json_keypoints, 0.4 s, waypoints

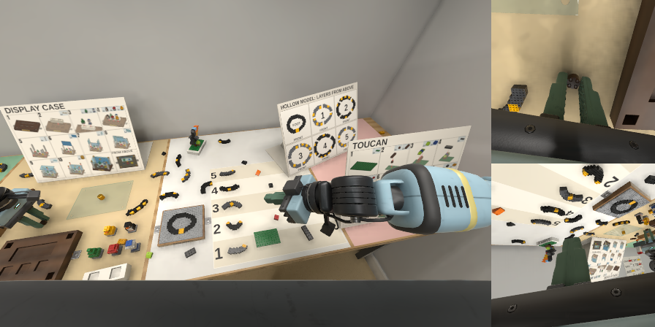R 398 -67 168, 38 64 -67, -86 51 1, 0. L 398 702 16, -1 0 -100, -100 -1 1, 16. Base. Head 0 48. Camera 149 0 589, 67 0 -74, 0 -100 0
{"right": {"points": [352.5, -144.1, 248.0, 406.2, -72.3, 167.6, 389.0, -62.1, 167.8]}, "left": {"points": [399.5, 702.1, 135.9, 380.4, 701.5, 16.0, 416.6, 701.9, 15.7]}, "base": [0.0, 0.0, 0.000], "head": [-0.001, 0.837]}

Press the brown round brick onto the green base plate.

{"right": {"points": [351.2, -149.0, 246.1, 402.9, -76.9, 164.7, 386.4, -65.7, 166.7]}, "left": {"points": [399.5, 702.0, 150.9, 388.3, 701.6, 31.0, 408.8, 701.8, 30.9]}, "base": [0.0, 0.1, 0.000]}
